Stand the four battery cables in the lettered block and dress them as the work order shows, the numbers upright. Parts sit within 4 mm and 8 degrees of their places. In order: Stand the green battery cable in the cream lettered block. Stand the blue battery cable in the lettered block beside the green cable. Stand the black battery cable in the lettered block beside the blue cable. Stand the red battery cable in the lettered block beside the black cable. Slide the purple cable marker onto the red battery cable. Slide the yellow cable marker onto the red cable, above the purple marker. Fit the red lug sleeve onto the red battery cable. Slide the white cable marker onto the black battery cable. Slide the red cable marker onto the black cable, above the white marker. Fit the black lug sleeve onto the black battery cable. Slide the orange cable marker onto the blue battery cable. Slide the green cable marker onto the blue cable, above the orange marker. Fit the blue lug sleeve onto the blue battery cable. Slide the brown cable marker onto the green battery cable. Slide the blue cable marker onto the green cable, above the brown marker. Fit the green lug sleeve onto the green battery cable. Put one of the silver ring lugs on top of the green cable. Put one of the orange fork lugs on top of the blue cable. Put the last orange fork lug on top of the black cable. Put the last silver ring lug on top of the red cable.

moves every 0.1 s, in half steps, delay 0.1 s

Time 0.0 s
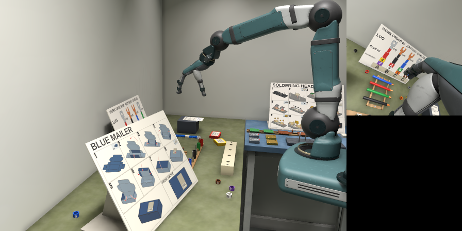C514 R520548555500600500416500555096t515488623i524605624m506606625e618478494

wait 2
Ri501500500
Ri502500500m501500500
Rm502500500
Rm502500500
hold
Ri501500500
hold
Rt500501500i500499500m500499500
R500494500t500511501i500485501m500488500
R500484500t500512501i500485501
R500484500t500515501i500487500m500488500
Rt500513500i500489500m500488500
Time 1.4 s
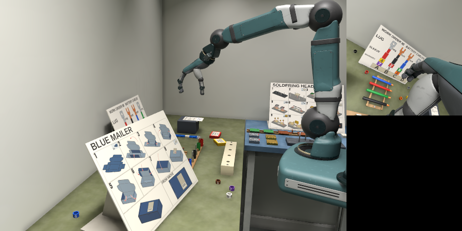C514 R520545555500600501416500555077t515500624i524590625m506594625e619478494

R500498500t500512500i500488500m500488500
Rt500512500i500488500m500488500
Rt500512500i500488500m500488500
Rt500510500i500488500m500488500 B500500503
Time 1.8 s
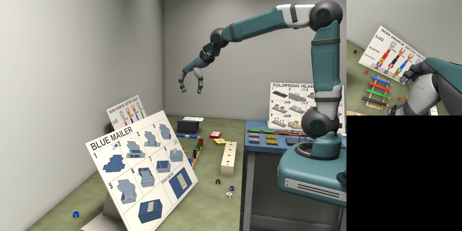C514 R520545555500600500416500555048t515515625i524576625m506580625e619478494

Rt500509500i500489500m500488500 B500500511
Rt500509500i500495500m500489500 B500500523
Rt500508500i500496500m500495500 B500500536
R500500498t500504500m500497500 B500500548
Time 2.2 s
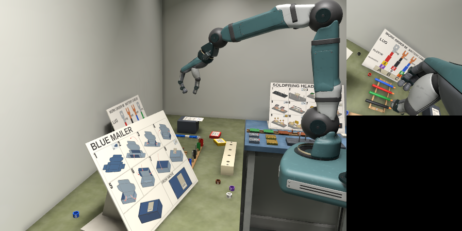C514 R515545546500600500412500548024t515527625i524566626m506566626e618478493

Rm500498500 B500500558
Rt500506498i500496499m500495498 B500500566
Rt500501500i500501500m500499500 B500500573
R498500498i500501500 B500500577
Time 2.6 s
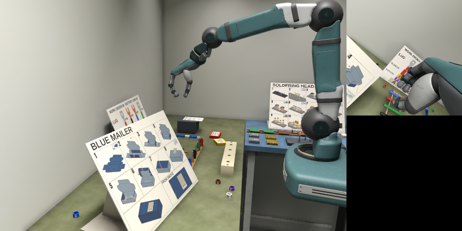C514 R504545520500600500405500530019t515530624i524564625m506564625e616478489

B500500579
B500500580
B500500579
B500500575
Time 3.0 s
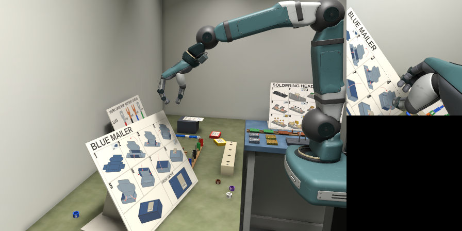C514 R499545492500600500400500510022t515528625i524565625m506565625e615478484

B500500569
B500500561
R500500502 B500500552
B500500541
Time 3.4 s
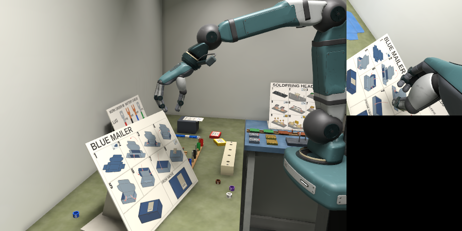C514 R500545467500600501400500491022t515528625i524565625m506565625e615478480

B500500530
B500500517
R500500502 B498500506
B489500500
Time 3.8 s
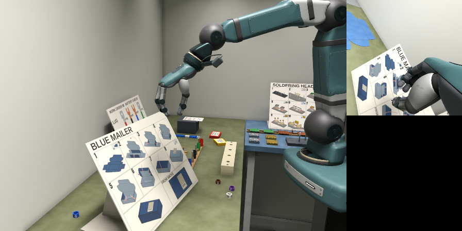C514 R501545459500600501401500485022t515528625i524565625m506565625e615478479

B474500499
B459500499
B448500500
B442500500
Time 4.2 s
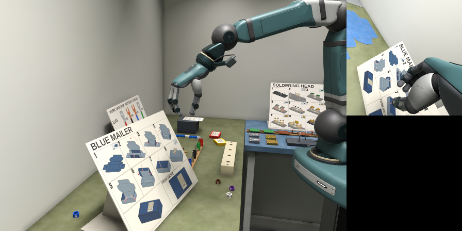C514 R516545462500600501401500486022t515528625i524565625m506565625e630478481

B440500500
B442500500
B448500500
B458500500
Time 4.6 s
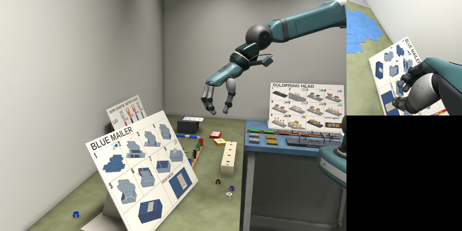C514 R542545466500600501401500486022t515528625i524565625m506565625e654478485

B472500500
B488500499
B498500493
B501500482
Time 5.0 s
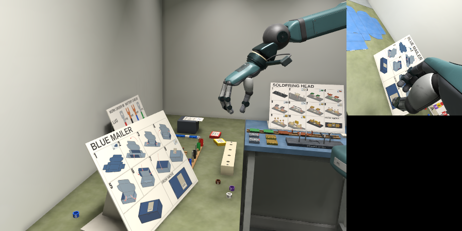C514 R547545467500600501401500486022t515528625i524565625m506565625e662478486

R500500502 B500500467
B500500453
R500500502 B500500442
R498500502 B500500433
